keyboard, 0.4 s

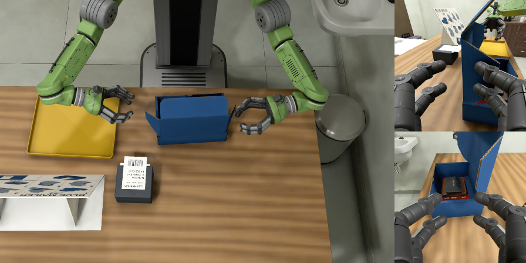R -173 1426 699, 93 37 -3, -2 -3 -100, 44, tips 18 -32 147, 18 28 147, -18 27 147, -18 -28 147. L 205 1401 650, -95 16 -27, -26 4 96, 39, tips 18 27 147, 18 -28 147, -18 -28 146, -18 28 147. Base. Camera 2399, 4 92 40, 100 -4 0

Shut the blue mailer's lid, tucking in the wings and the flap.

R> d26 r21 s60 k1 e6 l11 L> a1 s1 x1
